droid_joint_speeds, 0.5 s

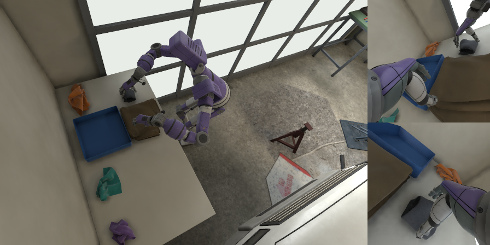R joints 96 36 -72 101 43 -70 49, 588 -77 54, 2 0 -100, 97 26 2, 96, tips 15 -9 124, 21 102 126, 4 102 126, -13 103 122. L joints 75 72 -35 115 78 -58 6, 526 265 164, 15 -8 -99, -85 50 -17, 51, tips 15 -14 124, 21 -80 126, 4 -80 126, -12 -81 122. Torso joints 368. Base. Camera 562 938 1469, -22 -43 -87, -97 21 15

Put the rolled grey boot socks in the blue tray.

[-0.10, 0.00, -0.03, -0.03, -0.12, 0.11, 0.01, 0.00, 0.000, 0.000, 0.000, 0.000, 0.000, 0.000, 0.000, 0.000, 0.000, 0.000, 0.000, 0.000, 0.00, 0.00, 0.00, 0.00, 0.00, 0.00, 0.00, 0.46, 0.000, 0.000, 0.000, 0.000, 0.000, 0.000, 0.000, 0.000, 0.000, 0.000, 0.000, 0.000, 0.000, 0.000, 0.000, 0.000]
